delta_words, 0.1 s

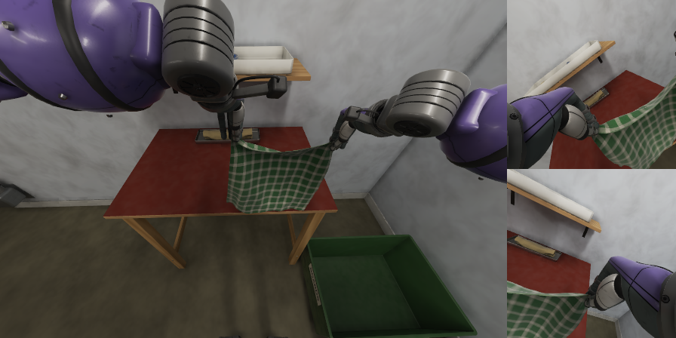R 215 279 367, -13 98 18, 16 -16 97, 0, tips 14 39 125, 18 51 125, 4 49 126, -12 47 122. L -40 223 324, 0 100 10, 1 10 -100, 0, tips 15 -44 124, 22 -51 125, 4 -51 126, -13 -47 122. Base. Head 0 46. Camera 581, 0 72 70, 100 0 0

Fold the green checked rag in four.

R right 9 up 8 near 18 tipnear 2 ccw 3 tipright 4t504525490i501485494m501492496r500500500 L down 18 near 12 tipaway 0t502478490i498512495m501508496r500499500
